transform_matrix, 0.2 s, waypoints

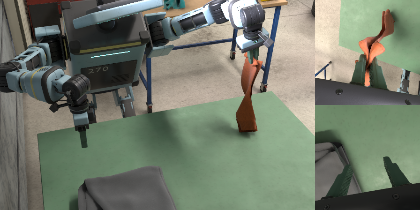R 598 -194 164, 9 -1 -100, -99 6 -9, 61. L 522 495 324, -13 24 -96, -1 -97 -24, 9. Base. Camera 1702 -267 1091, -77 24 -59, 30 95 0
right matrix: -0.065 -0.994 0.092 0.598 -0.998 0.064 -0.008 -0.194 0.002 -0.092 -0.996 0.164; gripper: 0.061
left matrix: 0.991 -0.007 -0.133 0.522 0.026 -0.970 0.241 0.495 -0.131 -0.243 -0.961 0.324; gripper: 0.009
base: 0.000 0.000 0.000

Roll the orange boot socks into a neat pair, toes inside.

left matrix: 0.991 0.003 -0.131 0.521 0.037 -0.966 0.256 0.504 -0.125 -0.259 -0.958 0.329; gripper: 0.007
